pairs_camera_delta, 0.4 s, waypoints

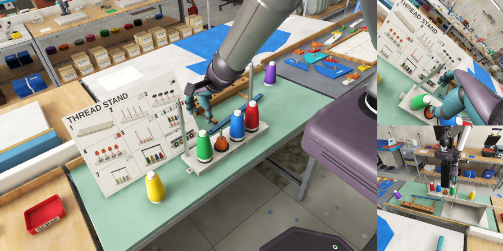R 37 -34 763, 11 76 65, -60 -46 65, 58, tips 15 10 125, 24 83 126, 7 83 126, -10 40 63, -22 39 56. Base. Camera 690, -11 -76 -64

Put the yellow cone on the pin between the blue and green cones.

position x=-24 y=-24 z=-84 rotation rx=-0.4 ry=-3.2 rz=-2.9 grip=-1 thumb thumb_x=+0 thumb_y=+0 thumb_z=+0 index index_x=+0 index_y=+1 index_z=+0 middle middle_x=+0 middle_y=+1 middle_z=+0 ring ring_x=+0 ring_y=+0 ring_z=+3 little little_x=+1 little_y=+0 little_z=+2 | base forward=+0 left=+0 turn_left=+0.0
